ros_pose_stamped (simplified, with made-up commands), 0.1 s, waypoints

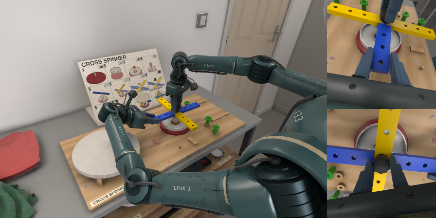R 571 30 114, -1 0 -100, -31 95 0, 29. L 574 143 94, -4 -90 -44, -100 4 1, 30. Base. Camera 2 531 588, 67 -51 -54, -59 -81 3
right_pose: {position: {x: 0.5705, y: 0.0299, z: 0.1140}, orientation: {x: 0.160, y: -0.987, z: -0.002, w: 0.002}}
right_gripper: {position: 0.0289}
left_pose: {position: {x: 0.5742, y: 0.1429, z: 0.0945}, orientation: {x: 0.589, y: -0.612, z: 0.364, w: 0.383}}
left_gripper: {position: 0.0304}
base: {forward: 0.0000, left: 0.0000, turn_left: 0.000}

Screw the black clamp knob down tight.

right_pose: {position: {x: 0.5703, y: 0.0304, z: 0.1118}, orientation: {x: 0.103, y: -0.995, z: -0.006, w: 0.003}}
right_gripper: {position: 0.0001}
left_pose: {position: {x: 0.5741, y: 0.1435, z: 0.0942}, orientation: {x: 0.590, y: -0.611, z: 0.363, w: 0.383}}
left_gripper: {position: 0.0258}
base: {forward: 0.0001, left: 0.0002, turn_left: 0.000}
